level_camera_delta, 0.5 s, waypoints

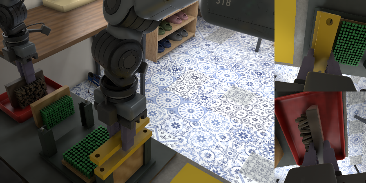R -342 500 753, 0 100 0, -78 0 63, 15. L -35 446 433, 0 100 0, -78 0 63, 25. Base. Camera 1488, 0 60 80, 100 1 0

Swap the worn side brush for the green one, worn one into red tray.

R500503500500500500514 L500500500500500500475 B500500500
